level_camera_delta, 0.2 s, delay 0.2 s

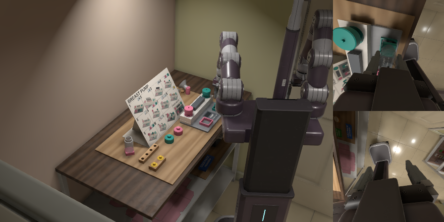R 695 1111 1684, 0 100 0, 100 0 -5, 94. L 326 1281 1938, 0 100 0, 85 0 -53, 47. Base. Camera 2250, 0 58 81, 100 0 0

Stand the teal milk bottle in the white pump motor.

R500500500500500500500 L497509502501498500496 B500500500
